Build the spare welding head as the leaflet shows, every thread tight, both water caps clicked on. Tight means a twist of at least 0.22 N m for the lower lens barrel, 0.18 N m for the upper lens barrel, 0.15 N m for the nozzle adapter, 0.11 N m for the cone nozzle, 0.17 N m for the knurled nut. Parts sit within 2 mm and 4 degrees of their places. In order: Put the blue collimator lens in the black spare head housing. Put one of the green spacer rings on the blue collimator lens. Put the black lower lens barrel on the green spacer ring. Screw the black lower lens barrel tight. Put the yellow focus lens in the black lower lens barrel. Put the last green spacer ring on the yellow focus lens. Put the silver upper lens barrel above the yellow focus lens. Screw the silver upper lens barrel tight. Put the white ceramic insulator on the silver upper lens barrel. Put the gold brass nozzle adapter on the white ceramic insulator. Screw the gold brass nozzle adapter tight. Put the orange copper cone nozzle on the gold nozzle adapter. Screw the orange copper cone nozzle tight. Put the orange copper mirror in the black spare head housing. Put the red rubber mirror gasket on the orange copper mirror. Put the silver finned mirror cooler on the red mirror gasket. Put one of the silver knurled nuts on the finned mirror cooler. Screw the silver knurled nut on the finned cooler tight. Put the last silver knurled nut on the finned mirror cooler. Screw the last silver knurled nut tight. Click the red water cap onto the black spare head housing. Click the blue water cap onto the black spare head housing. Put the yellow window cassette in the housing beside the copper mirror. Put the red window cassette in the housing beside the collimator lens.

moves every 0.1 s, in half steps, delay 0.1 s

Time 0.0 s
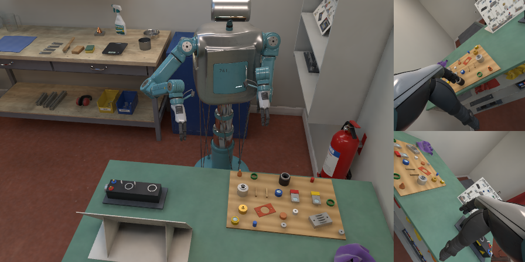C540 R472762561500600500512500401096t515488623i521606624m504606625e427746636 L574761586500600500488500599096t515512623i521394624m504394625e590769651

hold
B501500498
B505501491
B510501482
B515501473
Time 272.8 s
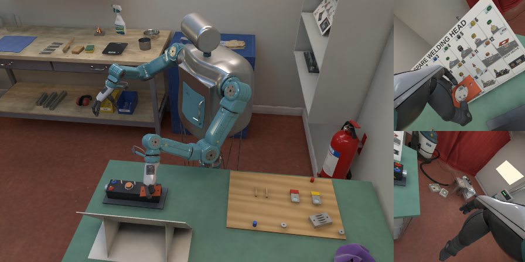C540 R368762608500600500417500444096t515488623i521606624m504606625e414747681 L439779479500600500498500600031t516484607i516421609m506455563e502763524

Le520478445
L500500500e521474448
Le514480463
hold
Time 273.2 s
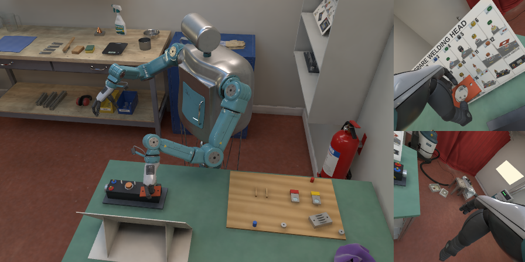C540 R368762608500600500417500444096t515488623i521606624m504606625e414746681 L439779479500600500498500600031t516484607i516421609m506455563e506759513

hold
L500500500
hold
L500500500
L481502505
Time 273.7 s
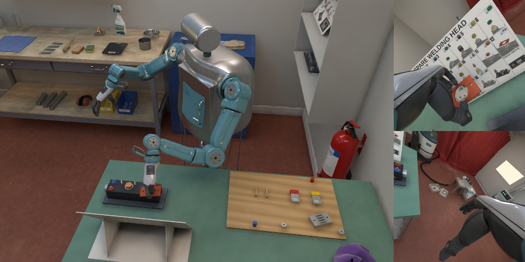C540 R368762608500600500417500444096t515488623i521606624m504606625e414746681 L439779479500600500498500600031t516484607i516421609m506455563e507758511

L456506511500502500500
L428510520500504500500
L412512528500506500500
L406514536500508500500
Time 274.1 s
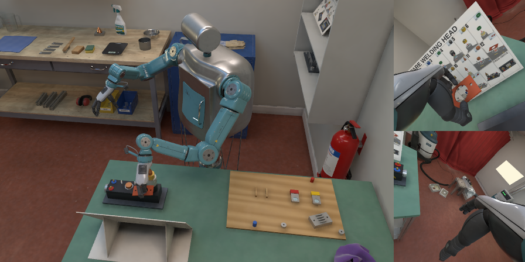C540 R368762608500600500417500444096t515488623i521606624m504606625e414746681 L428781482500600501500499600031t516484607i516421609m506455563e500755514

L407516544500508500500
L421516560499510502500
L437518575499512502500e461482538
L461524586499510502500e479494527
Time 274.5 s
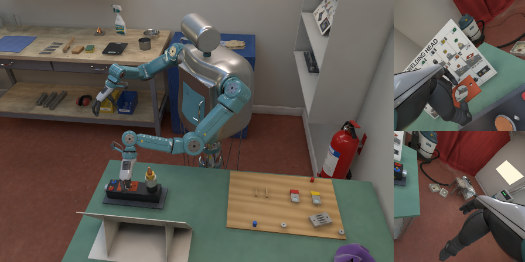C540 R368762608500600500417500444096t515488623i521606624m504606625e414746681 L410784493501600500507500600031t516484607i516421609m506455563e485749522

L484530589499508502500e496506518
L497538569502508501500e506512512
L501540538e506510505
L501528516e503504500
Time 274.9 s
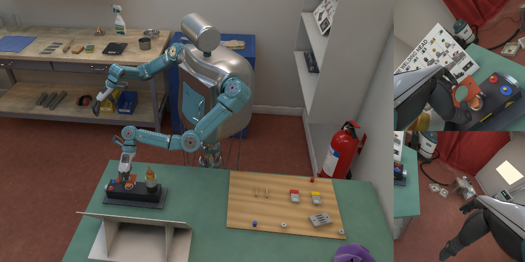C540 R368762608500600500417500444096t515488623i521606624m504606625e414746681 L407791509500600500513500599031t516484607i516421609m506455563e483749527

L500512503500502500500e501502498
hold
hold
hold
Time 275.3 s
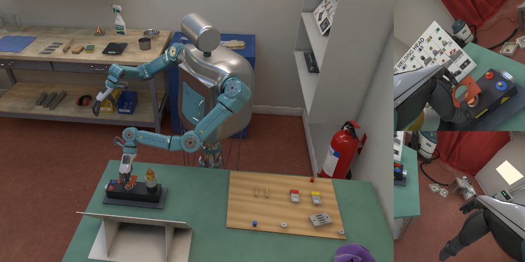C540 R368762608500600500417500444096t515488623i521606624m504606625e414746681 L407794510500600500514500599031t516484607i516421609m506455563e483750527

hold
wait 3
L502510501499500504500
L502518501499498507500
L502520501
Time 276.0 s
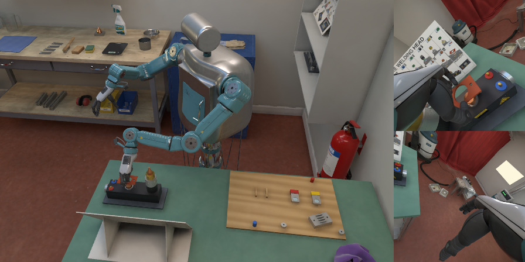C540 R368762608500600500417500444096t515488623i521606624m504606625e414746681 L407795510498600500514500599031t516484607i516421609m506455563e484750527

L500516500500500503500
hold
hold
L500500500
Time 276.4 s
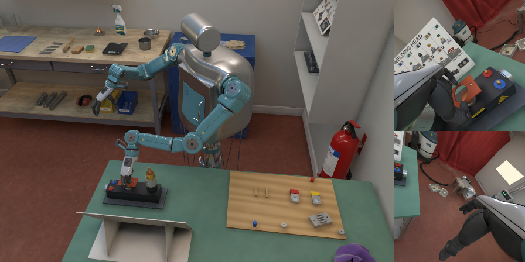C540 R368762608500600500417500444096t515488623i521606624m504606625e414746681 L407798510497600500513501599031t516484607i516421609m506455563e485752527

hold
L500504500
L500520500
L500536500
L502538501
L502530501
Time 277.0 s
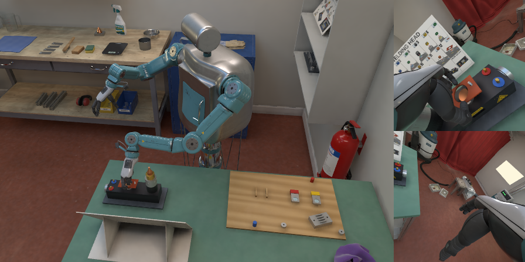C540 R368762608500600500417500444096t515488623i521606624m504606625e414746681 L407802510497600500513501599031t516484607i516421609m506455563e485752528

L500522500
L500516500e498496496
hold
hold
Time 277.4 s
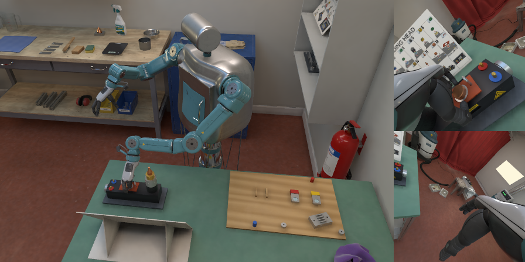C540 R368762608500600500417500444096t515488623i521606624m504606625e414746681 L407807510497600500513501599031t516484607i516421609m506455563e485753529

hold
L500498500t500498500i500503499
L500496500t499500500i500501500
L500496500t500501501i500499501
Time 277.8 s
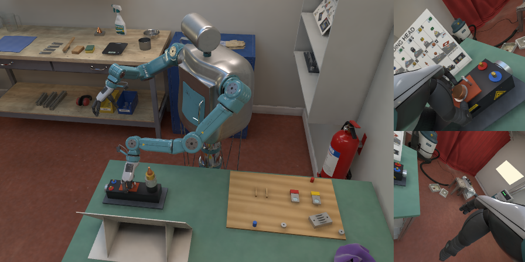C540 R368762608500600500417500444096t515488623i521606624m504606625e414746681 L407807510497600500513501599031t516484608i516422609m506455563e485753529

Lt500502502i500498503
Lt500503504i500497504
Lm500501505
L500496500t500502503m500502507
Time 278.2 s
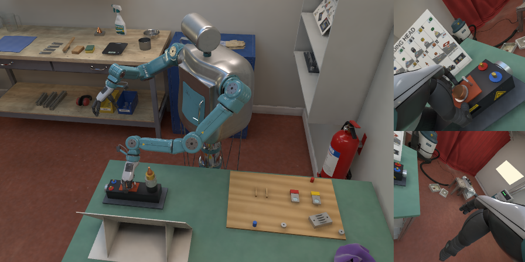C540 R368762608500600500417500444096t515488623i521606624m504606625e414746681 L407807510497600500513501599035t515487610i516419612m506455563e485753528

L500482500t500501501i499500501m500502508
L500464500i499500500m500500506
L500446500m500499504
L500438500
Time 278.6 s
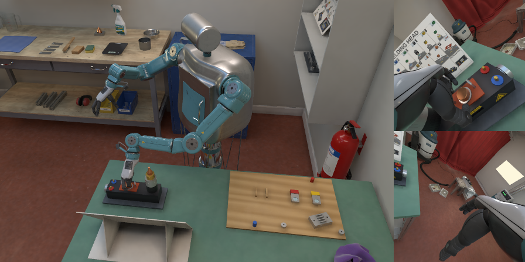C540 R368762608500600500417500444096t515488623i521606624m504606625e414746681 L407801510496600500513501599035t515488612i515418613m506457572e486752527

L498448499m500500502
L500464500m500500501
L500480500
hold
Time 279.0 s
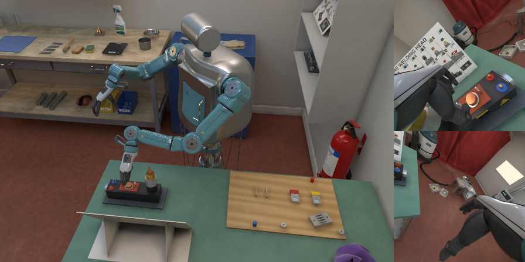C540 R368762608500600500417500444096t515488623i521606624m504606625e414746681 L407791510496600500513501599035t515488612i515418613m506457574e485750525

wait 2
Lt500501501i500499502m500500501
Lt501505506i501493508m500499512
Lt503513511i503484512m499490532
Lt500519510i506480509m499461547
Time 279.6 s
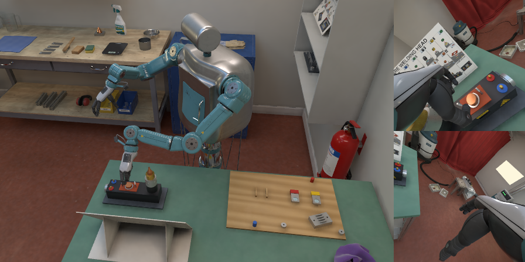C540 R368762608500600500417500444096t515488623i521606624m504606625e414746681 L407791510497600500513501599038t515489614i515416616m506457577e485750525

Lt498518505i506484503m501440538
Lt499512501i506493500m501454519
Lt499505499m501473502
Lt500502499m501488499
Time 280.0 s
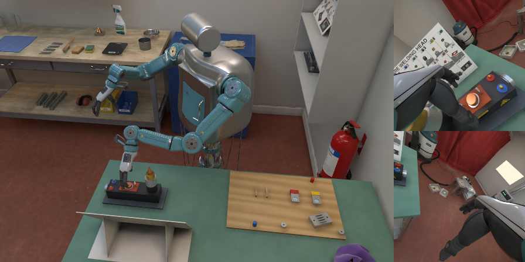C540 R368762608500600500417500444096t515488623i521606624m504606625e414746681 L407791510497600500513501599095t515510623i521394624m506405626e485750525

Lt500501500i501500500
Lt500501500
Lm500499500
hold
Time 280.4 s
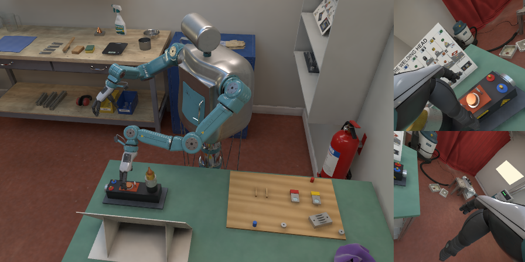C540 R368762608500600500417500444096t515488623i521606624m504606625e414746681 L407791510497600500513501599096t515513623i524394624m507394625e485750525

hold
L513488477500498500500t500495501i500508501m500506500
L528476454t500489501i500514501m500512500
L546468432500496500500t500488501i500514500m500513500e537500445
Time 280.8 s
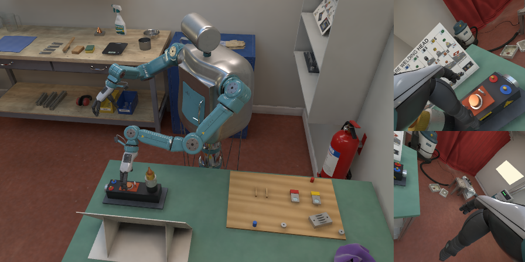C540 R368762608500600500417500444096t515488623i521606624m504606625e414746681 L409789507496600500512501599096t515510624i524399625m507397625e486750524

L559464421500496500500t500487500i500511500m500513500
L570464420501494498500t500490500i500505500m500505500
L578468426500494497500t499494500i500504500m500505500
L584474431498494499500t500497500i500502500m500501500
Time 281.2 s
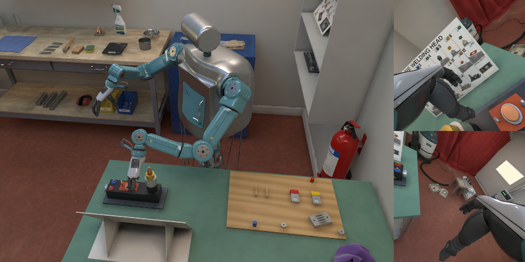C540 R368762608500600500417500444096t515488623i521606624m504606625e414746682 L422782491497600500509500600069t516495624i524412625m507410625e496751512

L592482440501494498500t500494500i500504500m500504500e578504452
L599488448501494498500t500499500i500501500m500501500e586504455
L603494459498494499500t500496500i500502500m500503500
L607502467500494497500t500502500i500499500m500501500
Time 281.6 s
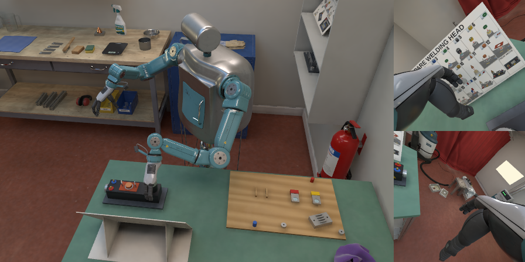C540 R368762608500600500417500444096t515488623i521606624m504606625e414746682 L442778479497600500505501600062t515491624i524415625m507413625e512752502

L608504472501494498500
L608506475501494498500t500502500
L610508476501494498500
L610510479501494498500e614476490
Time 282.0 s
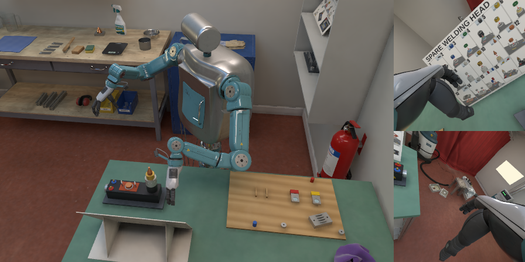C540 R368762608500600500417500444096t515488623i521606624m504606625e414746681 L465779473497600500501500600063t515492624i524415625m507414625e534753497

L610512479
L610512482500496497500
L609512484500494497500
L602512486500494500500e604424503
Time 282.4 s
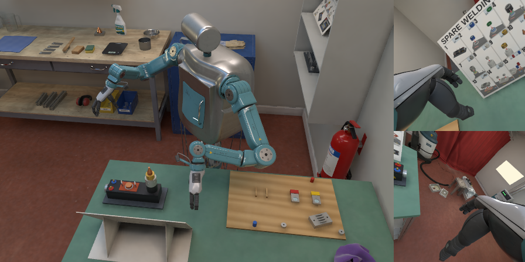C540 R368762608500600500417500444096t515488623i521606624m504606625e414746682 L489782469498600500498500600063t515492624i524414625m507414625e559746496

L593512488500496500500
L589512493501496498500e580460534
L595512492501496498500e577506570
L604512490501494498500
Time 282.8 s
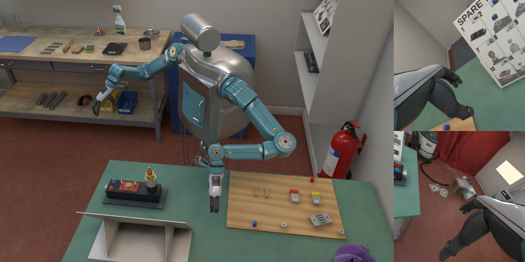C540 R368762608500600500417500444096t515488623i521606624m504606625e414746682 L508784466498600500495500600063t515492624i524414625m507414625e579733500

L611512490500494497500
L613510492500494497500
L615508493498494499500e549526616
L615506496498494499500e529544626
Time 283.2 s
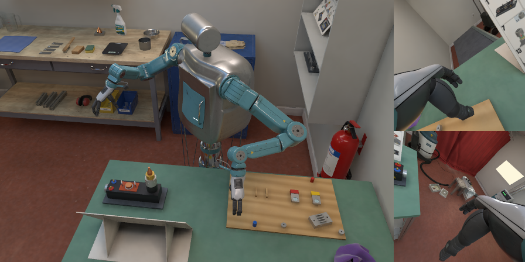C540 R368762608500600500417500444096t515488623i521606624m504606625e414746682 L532786464498600500491499600063t515492624i524414625m507414625e595735519

L614504500500494497500e511546620
L613504502500494497500e497540604
L613504502498494499500e487538591
L612504503498494499500e487526576
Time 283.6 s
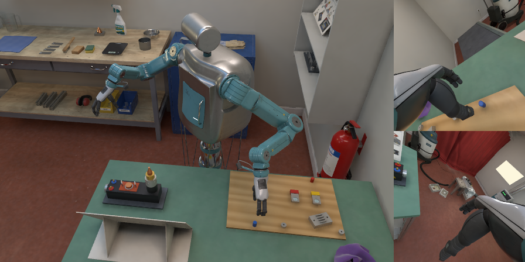C540 R368762608500600500417500444096t515488623i521606624m504606625e414746682 L556787464499600500487500599063t515492624i524414625m507414625e599744544

L613502504500496497500e492512559
L612504506500496497500e494506546
L612508506501494498500e487514536
L612512506500494500500e490508525
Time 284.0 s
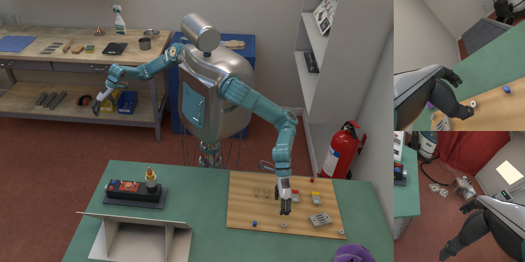C540 R368762608500600500417500444096t515488623i521606624m504606625e414747681 L580788465499600500483500599063t515492624i524414625m507414625e597747558

L609518506498494499500
L609524506500494497500e504492511
L609528506e496506499
L606534507500496500500
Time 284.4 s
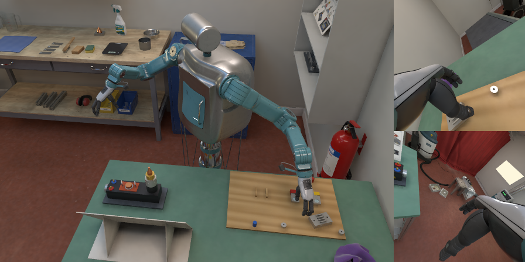C540 R368762608500600500417500444096t515488623i521606624m504606625e414746681 L604792466500600500479500598063t515492624i524414625m507414625e596747562

L602542506500494500500
L592540506500494497500
L570534504500496497500
L546524503
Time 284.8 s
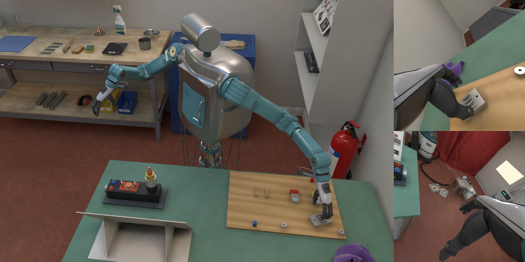C540 R368762608500600500417500444096t515488623i521606624m504606625e414746681 L625800468499600500476500597063t515492624i524414625m507414625e597747560

L522512502498498499500
hold
hold
hold
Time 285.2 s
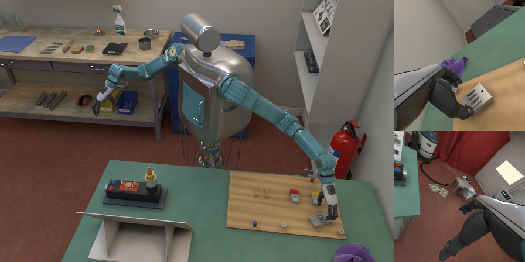C540 R368762608500600500417500444096t515488623i521606624m504606625e414746681 L629802468500600499475501597063t515492624i524414625m507414625e597747558

hold
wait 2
L497520498
L496542495
L498554496
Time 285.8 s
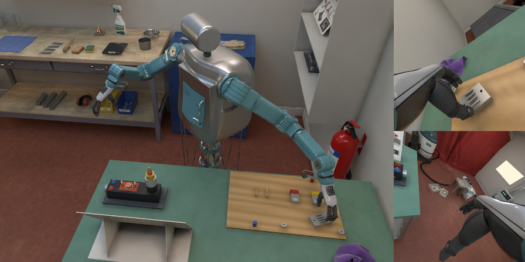C540 R368762608500600500417500444096t515488623i521606624m504606625e414746681 L629805468500600499475501597063t515492624i524414625m507414625e597747557

L500550497
L498540499
L500526500
L500514500
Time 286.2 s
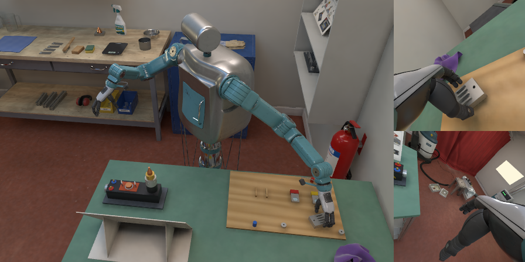C540 R368762608500600500417500444096t515488623i521606624m504606625e414746681 L628815467500600499475500597063t515492624i524414625m507414625e594751554

hold
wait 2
Lt500495500i500505500m500505500
L502502501
Lt500495500i500505500m500505500
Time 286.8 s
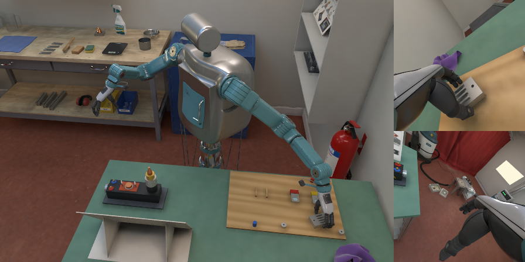C540 R368762608500600500417500444096t515488623i521606624m504606625e414746681 L628816467500600499475501597062t515492624i524415625m507415625e594751554

L500502500t500496500i500505500m500505500
L498504499t500496500i500505500m500505500
Lt500501500i500501500m500505500
L499504502t500495500i500502500m500501500
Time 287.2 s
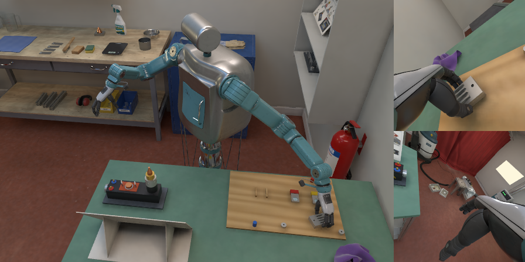C540 R368762608500600500417500444096t515488623i521606624m504606625e414746681 L628816467500600499475501597052t515487624i524421625m506421625e594752554

L498500503t501485498i500506499m500505498
L485484503t502476496i499510499m500509498
L466466501501502498500t502476495i499512498m500511497
L434456500500504500500t502476495i499514498m499513497
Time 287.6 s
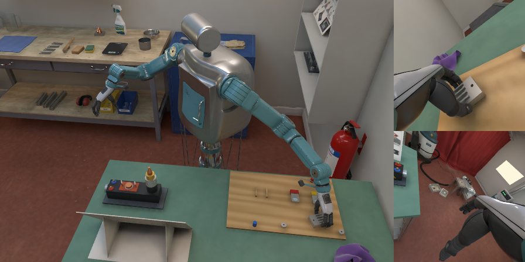C540 R368762608500600500417500444096t515488623i521606624m504606625e414746681 L627816468500600500475500597049t515485624i524421625m507421625e593752555

L409454503500506500500
L396454500500506500500
L393456498
L392458495500504503500
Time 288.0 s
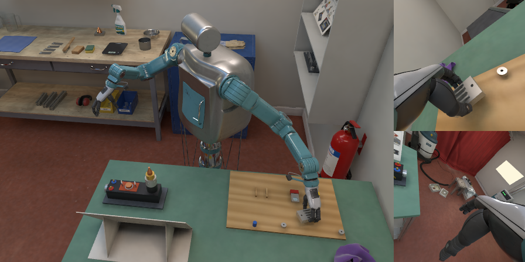C540 R368762608500600500417500444096t515488623i521606624m504606625e414746681 L610806468501600500479500598048t515485624i524422625m506422625e591753562

L394458493502506501500
L395460492502506501500
L395460489500504500500e476524482
L395460489500504500500e475526473
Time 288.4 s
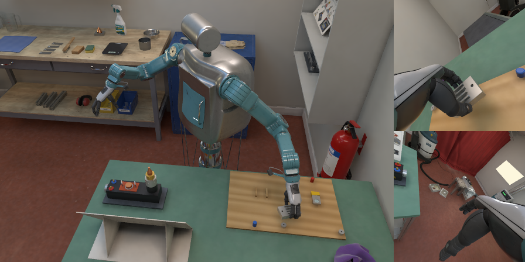C540 R368762608500600500417500444096t515488623i521606624m504606625e414746681 L587798467501600500482500598048t515485624i524422625m506422625e588757563

L393462491500506503500
L394464493502506501500
L394464493500506500500
L392464492500506500500
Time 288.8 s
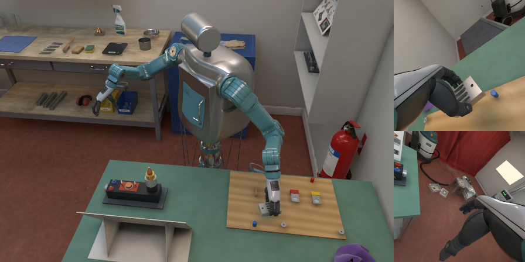C540 R368762608500600500417500444096t515488623i521606624m504606625e414746681 L565790465500600500485500599048t515485624i524422625m506422625e582762556

L392464495
L391466496502504501500
L390468498500506500500
L392468499500506500500
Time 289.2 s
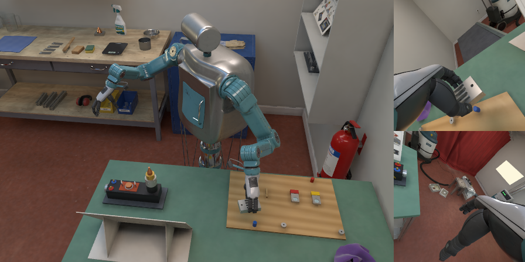C540 R368762608500600500417500444096t515488623i521606624m504606625e414746681 L541783464501600500488500599048t515485624i524422625m506422625e575766543

L390468501500506503500
L392470502500506503500
L391472504500506500500
L390474508500506500500
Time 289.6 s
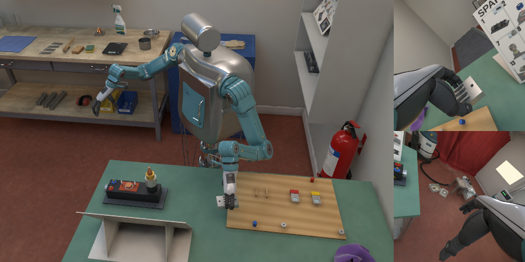C540 R368762608500600500417500444096t515488623i521606624m504606625e414746681 L518776464500600500492500600048t515485624i524422625m506422625e563768528

L392476512
L402480512502504501500e400508478
L411482514502504501500e368524524
L408482520502506501500e357522543
